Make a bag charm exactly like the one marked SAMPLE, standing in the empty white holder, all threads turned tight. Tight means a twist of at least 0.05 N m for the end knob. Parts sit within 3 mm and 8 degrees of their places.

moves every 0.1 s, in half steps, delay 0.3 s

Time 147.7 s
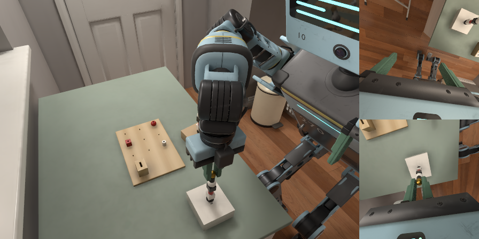C542 R511616330500600500594500533015e528565405 L570587302500600500451500587110e625570263

R500502500500500500519
hold
hold
hold
R500496500500498500500
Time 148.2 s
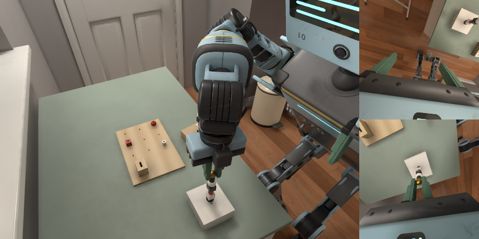C542 R511617330500600500596500527023e528565405 L570587302500600500451500587110e625570263

R500482500500494500500
R502466501500490500500
R512444507500480500500
R524432514500470500500
R544442524500466500500e498484524
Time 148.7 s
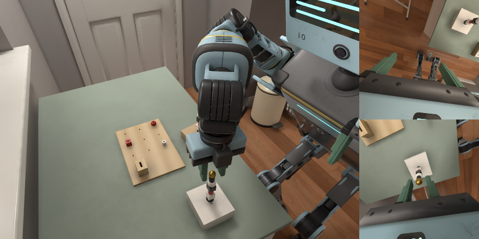C542 R511615330500600500596500529034e528564405 L570587302500600500451500587110e625570263

R556460531501468498500e483494534
R546476528501476498500e483500527
R529484518500484500500e490500517
R514494508500492500500
hold
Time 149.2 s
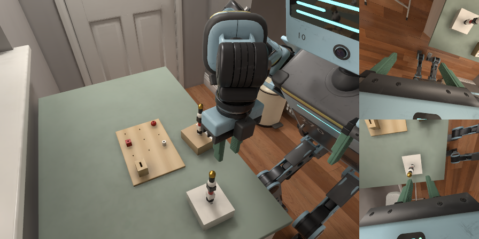C542 R521600336500600500584500554034e528560411 L570587303500600500451500587110e625570263

hold
hold
hold
hold
hold
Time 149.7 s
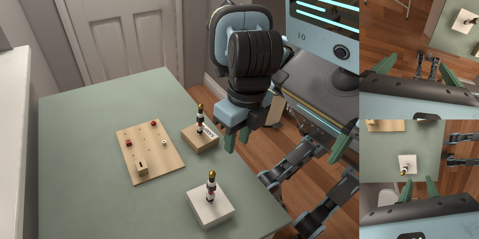C542 R524599338500600500581500559034e527560412 L570587302500600500451500587110e625570263

hold
hold
hold
hold
hold
